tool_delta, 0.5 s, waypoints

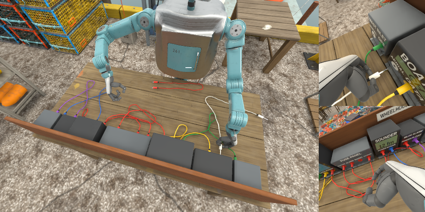R -231 690 489, 80 56 -21, -56 56 -61, 15, tips 17 26 106, 17 68 107, 7 44 74. L 317 815 219, -59 79 -18, -81 -56 19, 1, tips 17 -35 105, 19 -57 108, 6 -45 62. Base. Camera 1672, -2 86 51, 100 3 0

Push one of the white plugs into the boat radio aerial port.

R500500500t500500500i500501500m500500500 L502500500500500500499t502491496i502510494m500500500
